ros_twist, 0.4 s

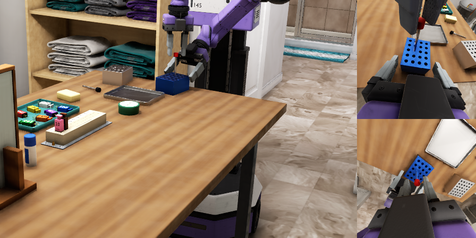R 547 -8 137, 0 0 -100, 50 -87 0, 35. L 503 -6 49, 81 -25 -53, -29 -96 0, 94. Camera 2225 525 524, -90 -28 -33, -31 95 5

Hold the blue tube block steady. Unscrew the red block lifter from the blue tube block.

right_twist: {linear: {x: 0.000, y: 0.000, z: -0.015}, angular: {x: 0.00, y: 0.00, z: 0.00}}
right_gripper: {position: 0.035}
left_twist: {linear: {x: 0.015, y: -0.005, z: -0.013}, angular: {x: 0.00, y: 0.00, z: -0.02}}
left_gripper: {position: 0.094}
